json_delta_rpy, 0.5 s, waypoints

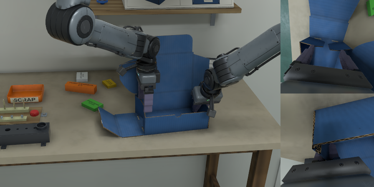R 203 -109 35, 55 3 -83, -2 100 2, 17. L 188 95 85, 1 0 -100, 100 0 1, 84. Base. Camera -969 351 746, 87 -18 -47, -19 -98 2

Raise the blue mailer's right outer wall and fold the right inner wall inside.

{"right": {"position": {"x": -4.7, "y": -3.0, "z": -22.3}, "rotation": {"roll": -1.1, "pitch": 0.6, "yaw": 0.0}, "grip": 0.06}, "left": {"position": {"x": -4.9, "y": 4.0, "z": -13.2}, "rotation": {"roll": -0.1, "pitch": 0.5, "yaw": 0.0}, "grip": 0.92}, "base": {"forward": 0.3, "left": -0.2, "turn_left": 0.0}}
